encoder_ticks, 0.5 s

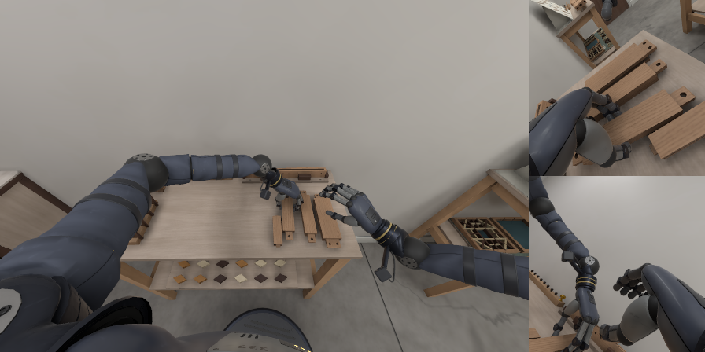R joints 82 62 -127 116 -107 -44 172, 463 -106 169, 47 73 -50, 27 42 87, 57, tips 15 11 125, 21 83 126, 4 83 125, -12 84 122, -28 86 109. L joints 72 27 -96 81 100 -43 -35, 523 7 25, -7 -1 -100, -16 99 0, 37, tips 15 -20 124, 23 -72 125, 6 -72 125, -10 -40 62, -21 -40 56. Torso joints 766. Base. Head 12 47. Camera 129 16 617, 67 14 -73, 21 -98 0
2979,2757,599,3367,828,1542,4003,57,15,11,125,21,83,126,4,83,125,-12,84,122,-28,86,109,2863,2351,960,2974,3184,1558,1650,37,15,-20,124,23,-72,125,6,-72,125,-10,-40,62,-21,-40,56,766,0,0,2048,2184,2583

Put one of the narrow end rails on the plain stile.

2979,2757,599,3368,828,1542,4003,58,15,11,125,21,83,126,4,84,125,-12,84,122,-28,86,109,2971,2435,903,3168,2919,1631,1878,22,16,-37,120,23,-63,124,6,-63,122,-10,-41,57,-21,-41,52,765,0,0,2048,2186,2583
